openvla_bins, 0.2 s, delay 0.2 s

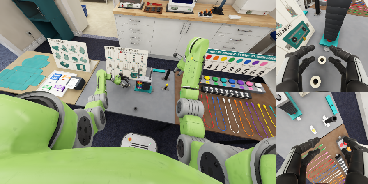R 305 -156 696, 5 26 96, 64 -75 17, 63, tips 18 -13 146, 18 66 147, -18 66 147, -18 -13 147. L -96 -90 907, 81 20 55, 13 86 -50, 39, tips 18 27 147, 18 -28 147, -18 -28 147, -18 27 147. Base. Camera 799, 0 -50 -87

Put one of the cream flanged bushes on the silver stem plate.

128 128 128 128 128 128 127 128 128 128 128 128 128 128 128 128 128 128 128 130 133 137 128 128 129 79 128 128 128 128 128 128 128 128 128 128 128 128 128 128 128
